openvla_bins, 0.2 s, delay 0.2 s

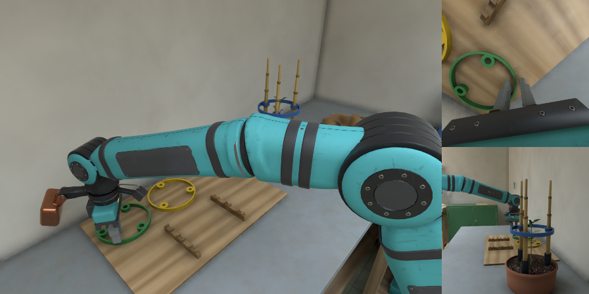R -266 223 719, 3 87 50, 19 48 -85, 20. Base. Camera 590, -3 -87 -50

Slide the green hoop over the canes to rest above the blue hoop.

128 131 131 128 128 128 47 128 128 128
